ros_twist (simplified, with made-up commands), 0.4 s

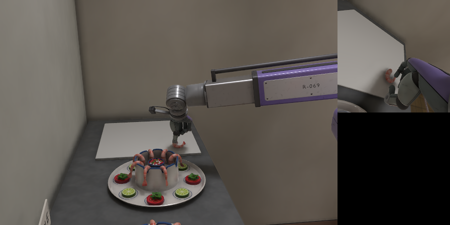R 675 -73 54, 0 1 -100, 11 -99 -1, 10, tips 18 27 104, 18 68 105, 7 37 86, -9 31 78, -18 32 70. Base. Camera 396 1002 532, 26 -91 -31, -96 -27 -1

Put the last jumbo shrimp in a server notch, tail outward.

twist: {linear: {x: 0.003, y: -0.048, z: -0.029}, angular: {x: -0.02, y: 0.00, z: -0.38}}
gripper: {position: 0.010}
thumb: {thumb_x: 0.000, thumb_y: 0.000, thumb_z: 0.000}
index: {index_x: 0.000, index_y: 0.000, index_z: 0.000}
middle: {middle_x: 0.000, middle_y: 0.000, middle_z: 0.000}
ring: {ring_x: 0.000, ring_y: 0.000, ring_z: 0.000}
little: {little_x: 0.000, little_y: 0.000, little_z: 0.000}
cmd_vel: {linear: {x: 0.000, y: 0.000}, angular: {z: 0.000}}
